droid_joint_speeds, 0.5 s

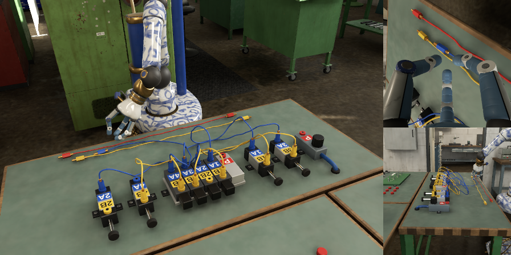R joints -22 5 -44 131 -53 42 -67, 354 -270 66, 1 -63 -77, 9 77 -63, 22, tips 0 -19 147, 16 10 146, -16 9 147. Torso joints 431. Base. Camera 1383 -368 701, -79 31 -53, 39 92 -3

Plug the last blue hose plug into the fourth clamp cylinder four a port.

[-0.18, 0.10, -0.14, 0.13, -0.33, -0.04, 0.26, 0.84, 0.000, 0.000, 0.000, 0.000, 0.000, 0.000, 0.000, 0.000, 0.000, 0.000, 0.000, 0.000, 0.000]
